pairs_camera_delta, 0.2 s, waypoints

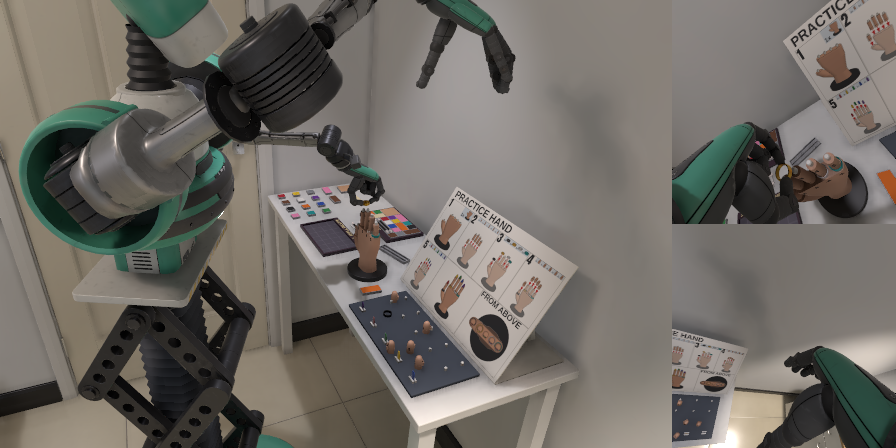R 193 -220 763, -1 88 47, 100 4 -4, 96, tips 15 -12 123, 21 106 124, 4 106 125, -13 107 122, -28 104 102. L 82 -51 1351, -1 88 47, -89 21 -41, 9, tips 17 -30 107, 18 -63 108, 6 -45 62, -10 -43 56, -22 -42 51. Base. Camera 792, 1 -88 -47

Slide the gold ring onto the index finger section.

R: position x=+0 y=+0 z=+0 | L: position x=-1 y=+5 z=+22 rotation rx=+0.7 ry=+2.3 rz=+1.0 grip=-9 thumb thumb_x=+0 thumb_y=-4 thumb_z=-2 index index_x=+1 index_y=+5 index_z=-2 middle middle_x=+0 middle_y=+0 middle_z=+0 ring ring_x=+0 ring_y=+0 ring_z=+0 little little_x=+1 little_y=+1 little_z=+1 | base forward=+0 left=+0 turn_left=+0.0
